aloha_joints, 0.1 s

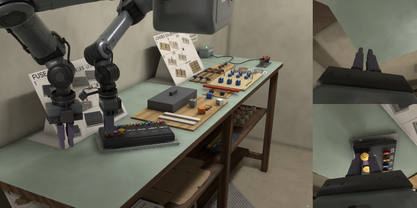R joints 65 15 -111 98 -65 -28 -48, 319 -47 74, 0 -1 -100, 63 -78 1, 23. L joints 83 54 -123 125 -58 -25 -71, 300 260 152, 0 0 -100, -71 -71 0, 14. Torso joints 630. Base. Camera -324 1191 649, 33 -89 -33, -94 -35 1
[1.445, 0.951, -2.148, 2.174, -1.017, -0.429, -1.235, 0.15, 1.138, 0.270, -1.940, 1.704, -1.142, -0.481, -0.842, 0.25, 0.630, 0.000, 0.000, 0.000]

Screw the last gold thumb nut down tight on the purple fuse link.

[1.446, 0.949, -2.147, 2.173, -1.017, -0.429, -1.234, 0.15, 1.072, 0.298, -1.849, 1.697, -1.203, -0.535, -0.368, 0.00, 0.630, 0.000, 0.000, 0.000]
